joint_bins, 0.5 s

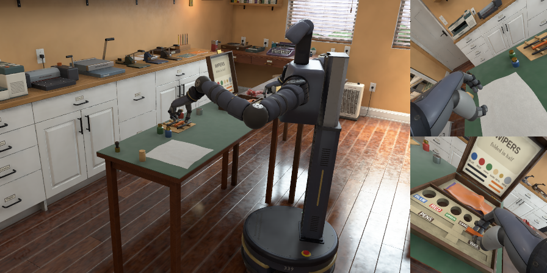R joints 80 138 -104 110 119 -31 -30, 206 -614 851, 11 10 -99, 95 -30 8, 7, tips 14 36 125, 23 59 125, 6 58 125, -10 43 56, -22 42 51. L joints 77 67 -68 110 69 -63 37, 569 279 963, 7 -10 -99, -98 17 -9, 39, tips 14 -20 124, 24 -74 125, 6 -74 125, -10 -40 66, -21 -39 60. Torso joints 613. Base. Camera 140 1823 1510, 18 -91 -37, -98 -21 3

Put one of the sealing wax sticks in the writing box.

132 126 122 126 128 129 124 0 128 128 128 128 128 128 128 128 128 128 128 128 128 128 128 128 128 128 128 128 128 128 104 128 128 128 128 128 128 128 128 128 128 128 128 128 128 128 128 128 128 128
